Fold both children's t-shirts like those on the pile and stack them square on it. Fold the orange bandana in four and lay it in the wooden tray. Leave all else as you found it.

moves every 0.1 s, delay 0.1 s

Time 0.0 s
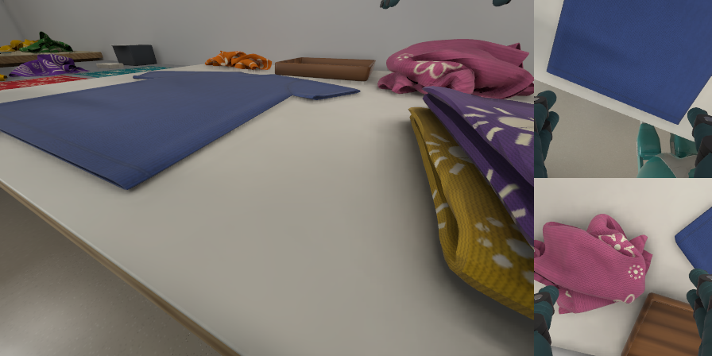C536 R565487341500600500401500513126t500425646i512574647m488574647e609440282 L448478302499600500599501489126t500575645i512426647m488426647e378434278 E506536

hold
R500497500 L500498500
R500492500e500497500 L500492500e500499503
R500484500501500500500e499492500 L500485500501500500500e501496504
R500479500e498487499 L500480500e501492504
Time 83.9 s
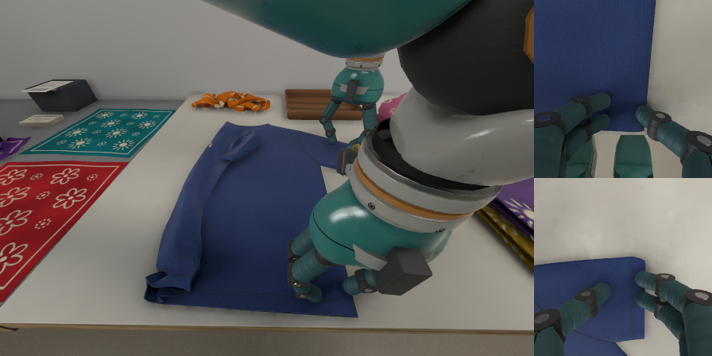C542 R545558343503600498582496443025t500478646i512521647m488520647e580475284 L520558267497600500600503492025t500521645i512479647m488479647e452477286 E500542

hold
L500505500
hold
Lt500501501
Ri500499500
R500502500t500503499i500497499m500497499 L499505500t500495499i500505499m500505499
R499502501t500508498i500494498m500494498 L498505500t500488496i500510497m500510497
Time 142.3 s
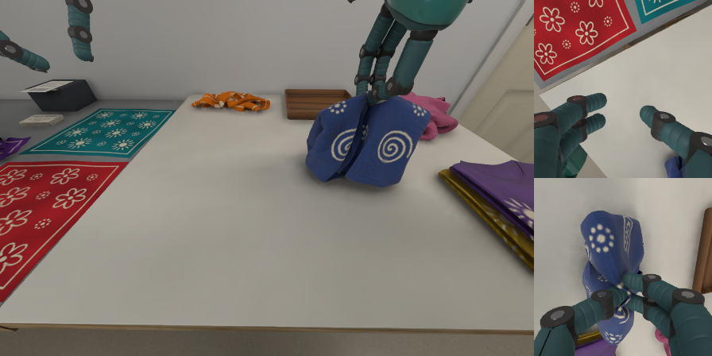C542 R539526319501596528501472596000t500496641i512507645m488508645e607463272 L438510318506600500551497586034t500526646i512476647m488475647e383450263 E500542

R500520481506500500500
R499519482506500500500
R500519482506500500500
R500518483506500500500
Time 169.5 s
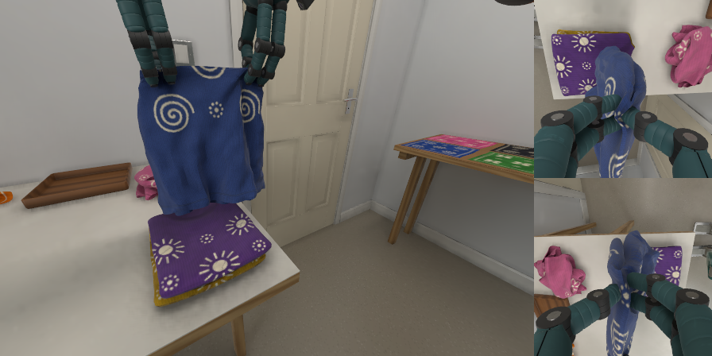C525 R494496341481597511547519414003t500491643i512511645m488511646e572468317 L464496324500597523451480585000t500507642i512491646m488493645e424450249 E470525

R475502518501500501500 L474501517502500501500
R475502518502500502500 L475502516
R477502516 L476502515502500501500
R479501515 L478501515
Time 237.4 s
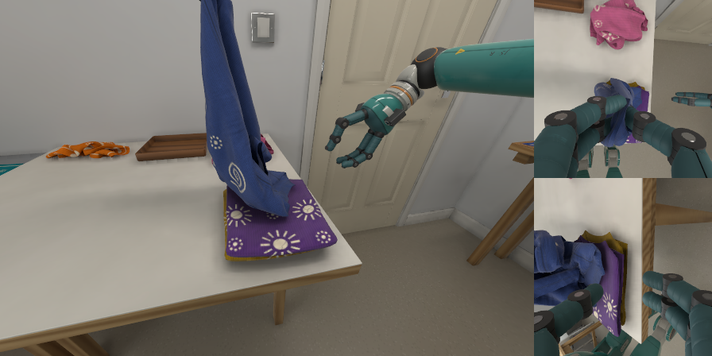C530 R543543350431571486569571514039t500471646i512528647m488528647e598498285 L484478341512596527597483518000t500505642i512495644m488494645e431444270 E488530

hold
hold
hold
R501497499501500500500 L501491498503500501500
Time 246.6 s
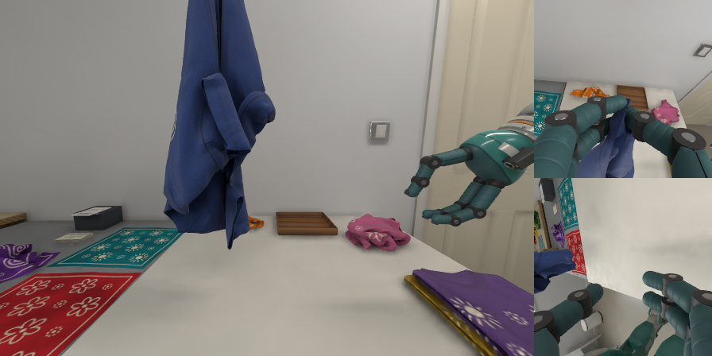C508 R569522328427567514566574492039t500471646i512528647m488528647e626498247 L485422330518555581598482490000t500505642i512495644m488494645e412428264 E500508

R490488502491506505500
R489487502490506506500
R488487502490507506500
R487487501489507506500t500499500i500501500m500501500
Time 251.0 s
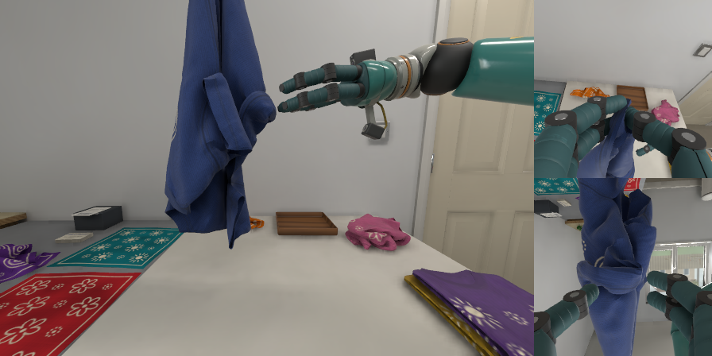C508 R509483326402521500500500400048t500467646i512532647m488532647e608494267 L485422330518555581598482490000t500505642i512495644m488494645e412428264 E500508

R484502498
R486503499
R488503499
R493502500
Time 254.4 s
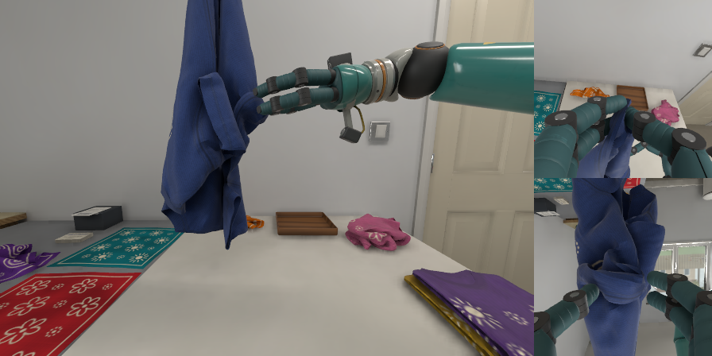C508 R501484325402521500500500400048t500467646i512532647m488532647e604495270 L485422330518555582598482490000t500505642i512495644m488494645e412428264 E500508

R497502500t500511497i500491498m500491498
R497502500t500503500i500498500m500498500
R497502500t500512497i500491498m500491498
R497501500t500520493i500484496m500484496
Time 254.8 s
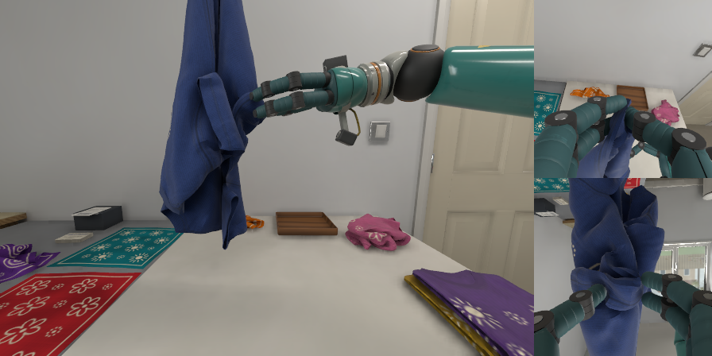C508 R500485325402521500500500400033t500476644i512525645m488525645e603495271 L485422330518555581598482490000t500505642i512495644m488494645e412428264 E500508

R498501500t500525490i500480494m500480494
R498501500i500484495m500484495
Rt500506499i500492499m500492499
Rt500500502i500497501m500497501
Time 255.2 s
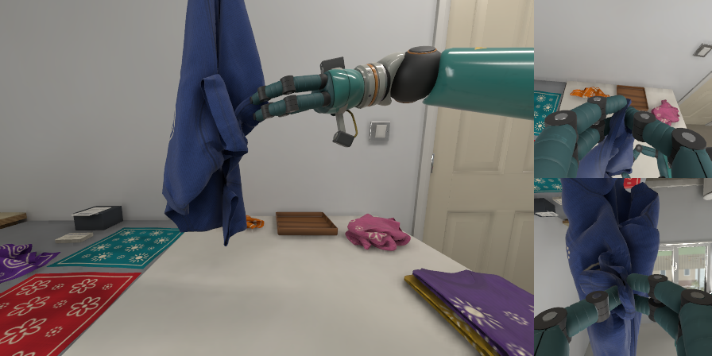C508 R499486325402521500500500400001t500494638i512511642m488512642e602496271 L485422330518555582598482490000t500505642i512495644m488494645e412428264 E500508

Rt500499502i500499501m500499501
Rt500496503i500501501m500501501
R499500500t500492504i500505502m500505502
Rt500489504i500508502m500508502
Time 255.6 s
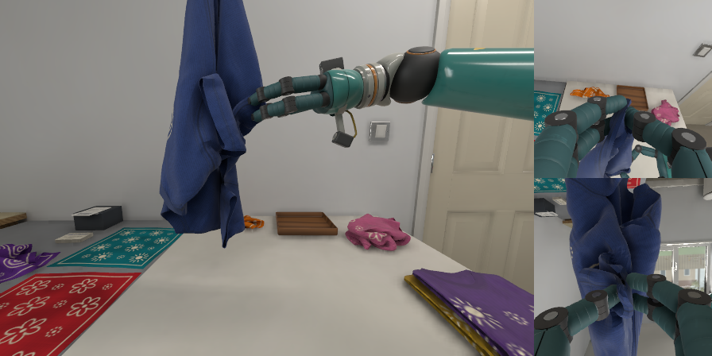C508 R499486325402521500500500400004t500491641i512511644m488512644e602496271 L485422330518555582598482490000t500505642i512495644m488494645e412428264 E500508

Rt500490503i500507502m500507502
hold
Rt500499501
Rt500506498i500497499m500497499
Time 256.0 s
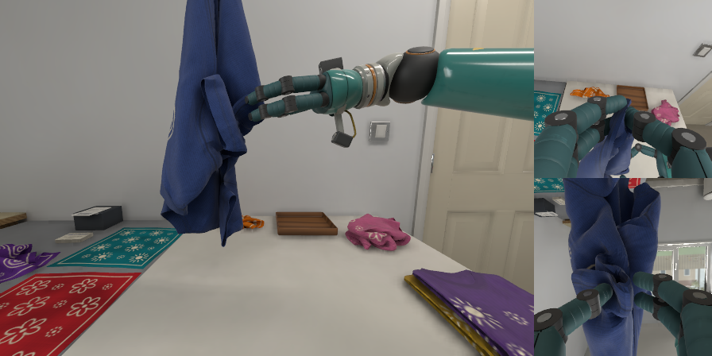C508 R498486325402521500500500400022t500480645i512518646m488519646e602496271 L485422330518555581598482490000t500505642i512495644m488494645e412428264 E500508

Rt500512496i500492498m500492498
Rt500503499i500498500m500498500
Rt500505499i500496499m500496499
Rt500506499i500495499m500495499
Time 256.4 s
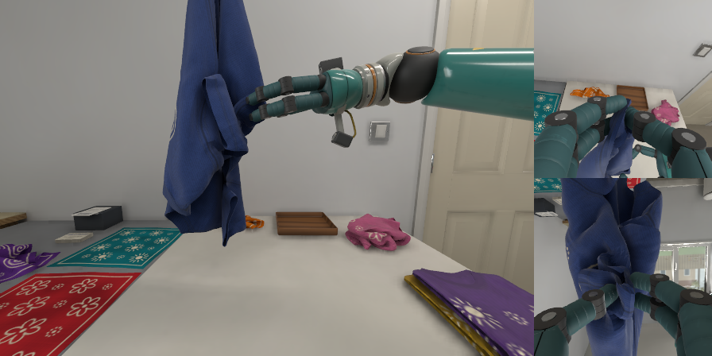C508 R498486325402521500500500400010t500488643i512514645m488515645e602496271 L485422330518555581598482490000t500505642i512495644m488494645e412428264 E500508

Rt500507498i500494498
R500501500t500507497i500493498m500493498
Rt500507497i500493498m500493498
Rt500509497i500492498m500492498
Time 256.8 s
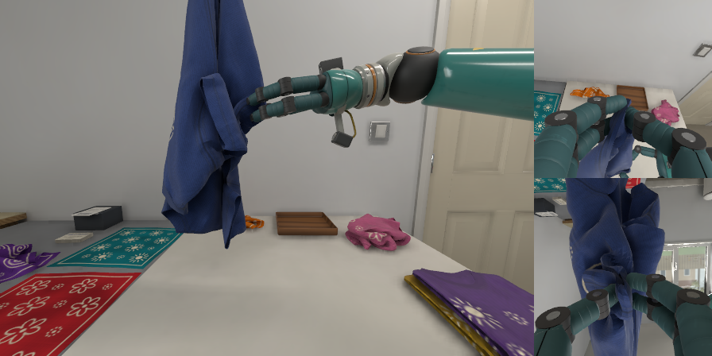C508 R498486325402521500500500400003t500491643i512511645m488511645e602496271 L485422330518555582598482490000t500505642i512495644m488494645e412428264 E500508

R499500499t500512495i500491497m500491497
Rt500520489i500484493m500484493
hold
Rt500520488i500483492m500483492
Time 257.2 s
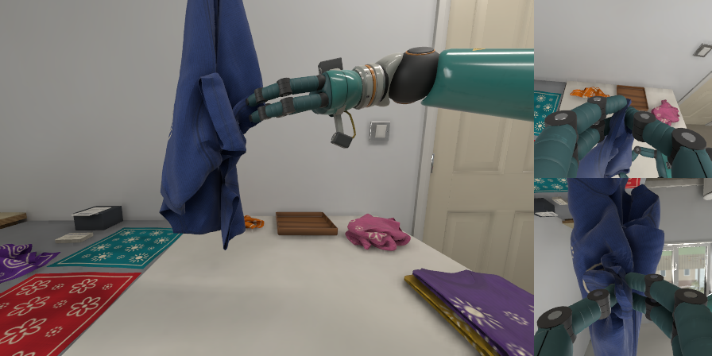C508 R498486325402521500500500400001t500492643i512510645m488510645e602496271 L485422330518555582598482490000t500505642i512495644m488494645e412428264 E500508

Rt500521488i500482492m500483492
Rm500482492
hold
Rt500522487
hold
Ri500482491
hold
R501500500
R504499501
R507498501
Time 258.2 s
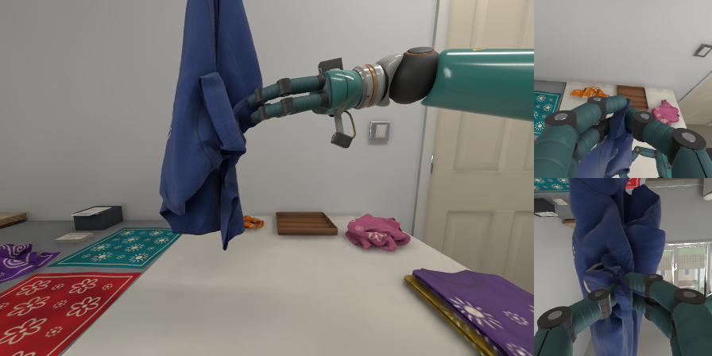C508 R498486325402521500500500400000t500492643i512509645m488510645e602496271 L485422330518555581598482490000t500505642i512495644m488493645e412428264 E500508

R510497501
R512496501
R512496501
R511496500
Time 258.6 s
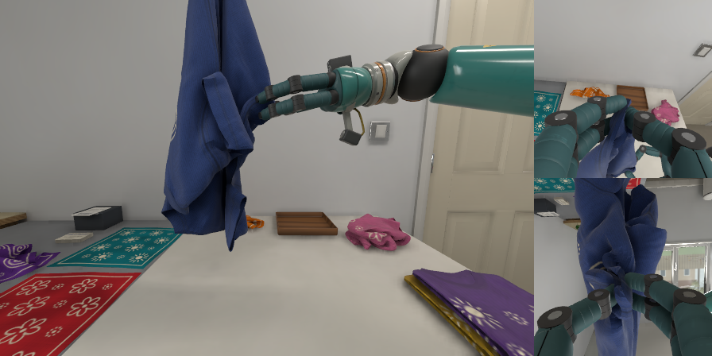C508 R502485325402521500500500400000t500492643i512509645m488510645e604495270 L485422330518555582598482490000t500505642i512495644m488494645e412428264 E500508

R510497500
R507498500
R504499501
hold
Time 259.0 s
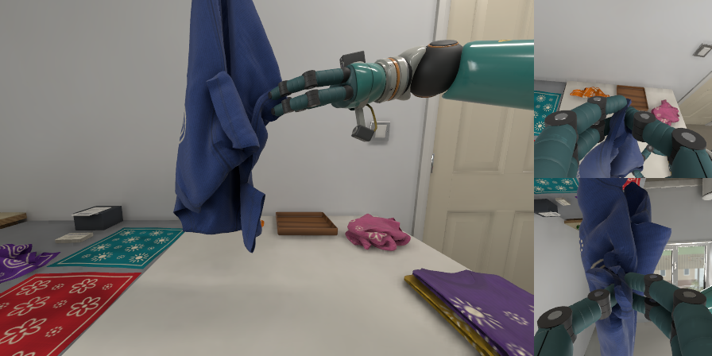C508 R507483325402521500500500400000t500492643i512509645m488510645e606495269 L485422330518555581598482490000t500505642i512495644m488494645e412428264 E500508

hold
hold
hold
hold
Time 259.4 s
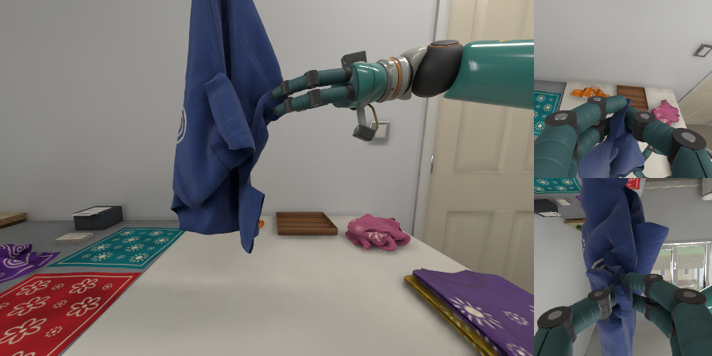C508 R507483326402521500500500400000t500492643i512509645m488510645e606495269 L485422330518555581598482490000t500505642i512495644m488494645e412428264 E500508

R505496500501501498500 L496501500498500498500
R512493500502502495500 L492503499496499497500
R515491501503502494500 L490505499495499496500
R515491501503502494500 L491507500495499495500
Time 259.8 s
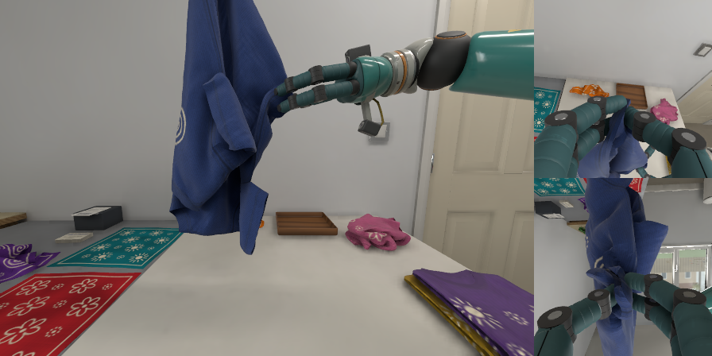C508 R509482326403524502498502400000t500492643i512509645m488509645e608492268 L483422330519557580598480492000t500505642i512495644m488494645e411428263 E500508

R517489502503503493500 L489509501494499495500
R518487502504503492500 L488510501493499495500
R518485501504503491500 L488511500493499494500
R518485501504504491500 L487513500492499493500
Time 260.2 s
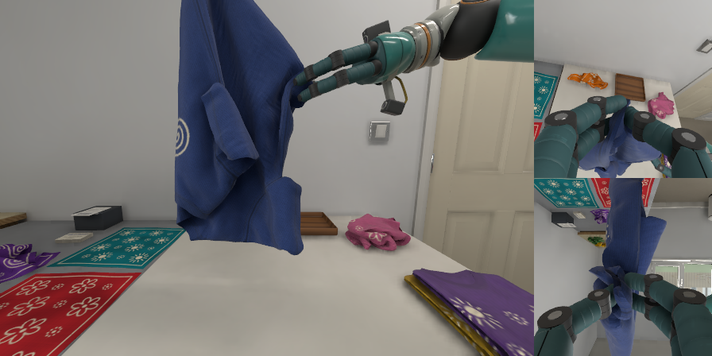C508 R518477327407536508495508400000t500492643i512509645m488509645e613482265 L478427330523563574596471496000t500505642i512495644m488494645e406432263 E500508

R517483502505504490500 L487515500491499493500
R516482502505504490500 L488516501491498493500
R516480502505504490500 L489517501491498493500
R515480502504503489500 L489519500490498494500
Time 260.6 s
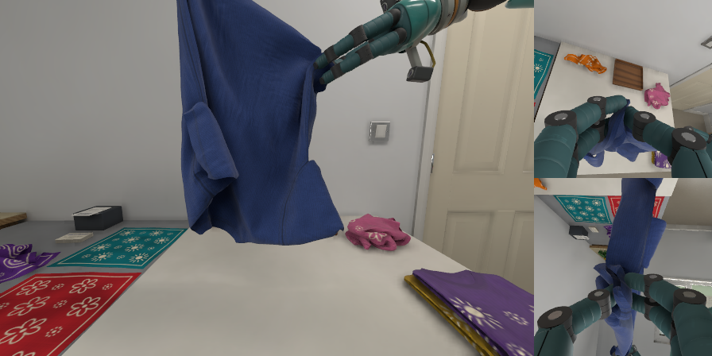C508 R525470327413547516491515402000t500492643i512509645m488509645e615474263 L473433330528569567592462502000t500505642i512495644m488494645e402435263 E500508

R513480502504503489500 L490519499490498495500
R510481502504504490500 L491519500491498495500
R509482501504503491500 L492518500492498496500
R508483501503503492500 L493517499492498496500
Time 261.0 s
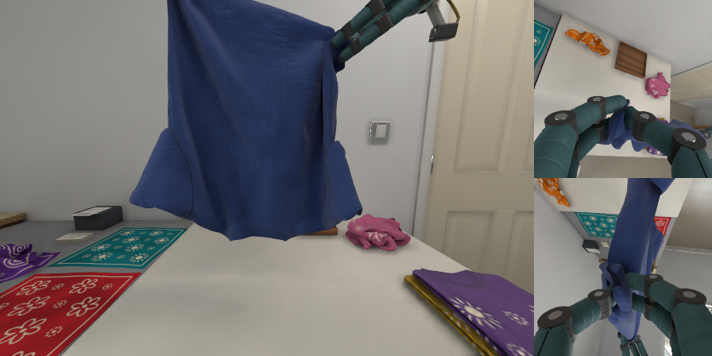C508 R531462328422559523489523403000t500492643i512509645m488509645e614464262 L468441330532576557589455510000t500505642i512495644m488494645e398440263 E500508

R507485501503503493500 L495516499493498496500
R505487501503502493500 L496515499494498497500
R504487501503502494500 L496514499494499497500
R503488501502502495500 L496513499495499497500
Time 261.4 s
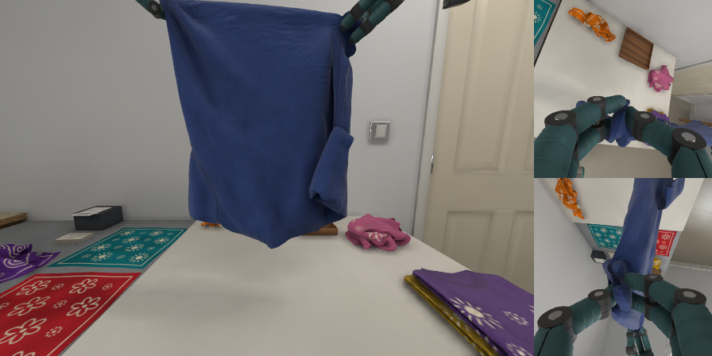C508 R534455329431566529488529405000t500492643i512509645m488509645e612457262 L466448329534580550586452518000t500505642i512495644m488494645e395443263 E500508

R502493500501501497500 L498508499497499498500
L499502499
hold
hold
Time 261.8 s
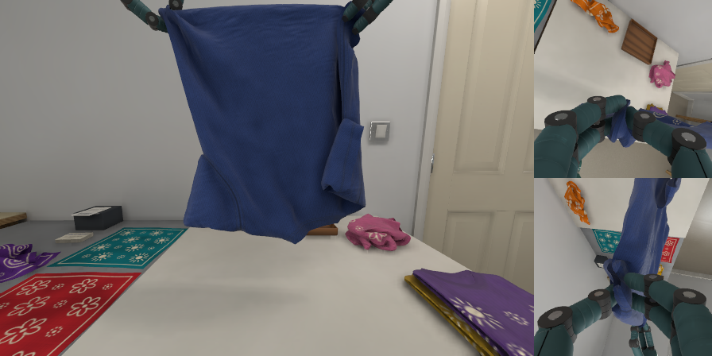C508 R535452329434569531488531406000t500492643i512509645m488510645e611454262 L465452329536581546584450521000t500505642i512495644m488494645e394445263 E500508

hold
hold
hold
hold
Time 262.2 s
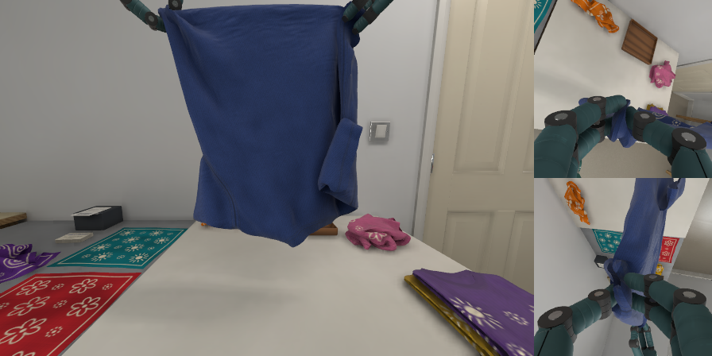C508 R535452329434569531488531406000t500492643i512509645m488510645e611454262 L465452329536581546584450521000t500505642i512495644m488494645e394445263 E500508

hold
hold
hold
hold
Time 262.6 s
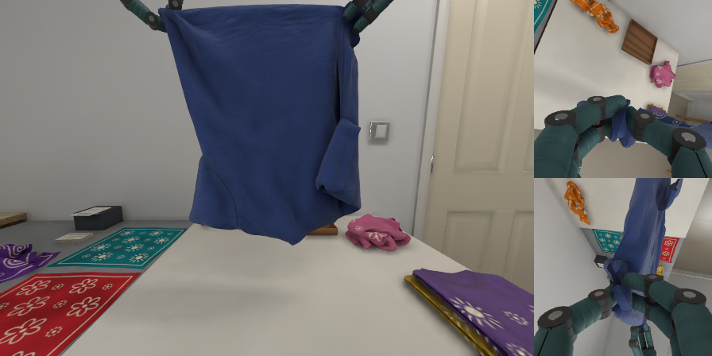C508 R535452329434569531488531406000t500492643i512509645m488510645e611454262 L465452329536581546584450521000t500505642i512495644m488494645e394445263 E500508

hold
hold
hold
hold
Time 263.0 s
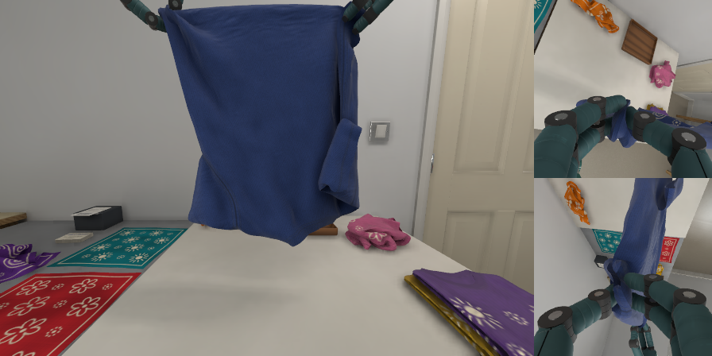C508 R535452329434569531488531406000t500492643i512509645m488510645e611454262 L465452329536581546584450521000t500505642i512495644m488494645e394445263 E500508

hold
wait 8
R502506501 L498506500499500500500
R503513501499500500500 L497513501497501500500
R505518500498499500500 L496518501496501500500
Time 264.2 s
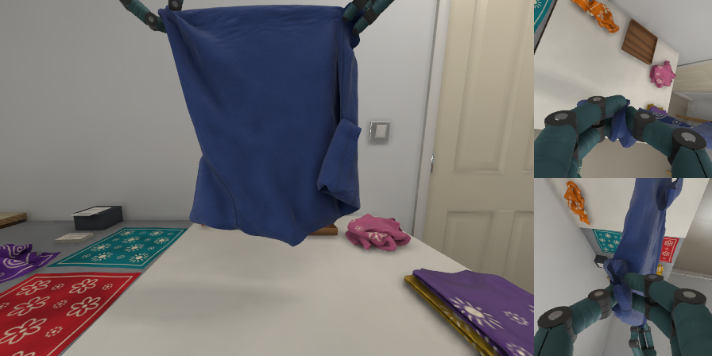C508 R535453329434569531488531406000t500492643i512509645m488510645e611455262 L465453329536581546584450522000t500505642i512495644m488494645e394446263 E500508

R506520500497499500500 L495520500496501500500
R506521500497499500500 L494522500496501500500
R506522500 L494522500496501500500
R505519500498499499500 L495519500497500500500
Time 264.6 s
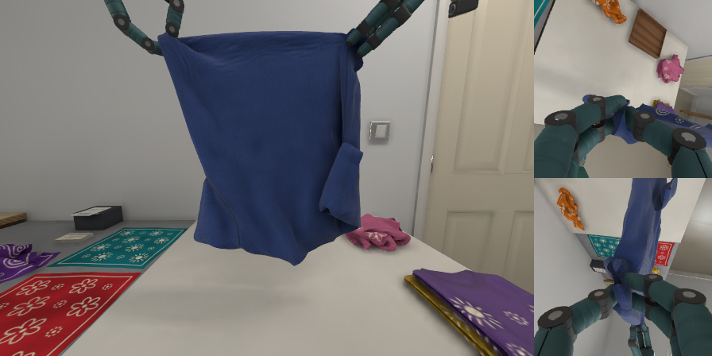C508 R537462329434570528489527404000t500492643i512508645m488510646e614459261 L463462329537584540585452523000t500505642i512495644m488494645e392450264 E500508

R505514501 L495515500498500501500
R504508501499500500500 L496508500
L497502500499500500500
Rm500481490 L498500500
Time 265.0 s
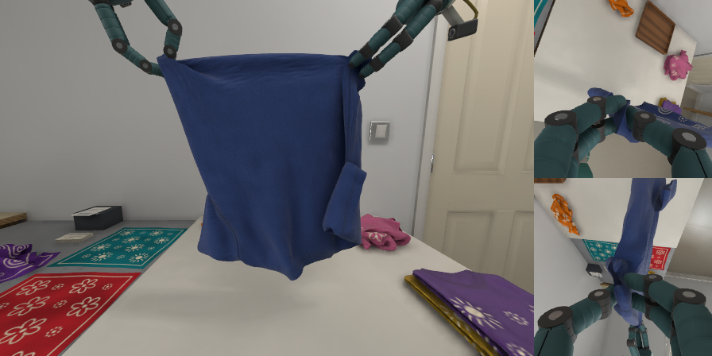C508 R538468329434571525490526404000t500492643i512508644m488511646e615462261 L462468329536585537585453524000t500505642i512495644m488494645e390452263 E500508

hold
hold
hold
hold
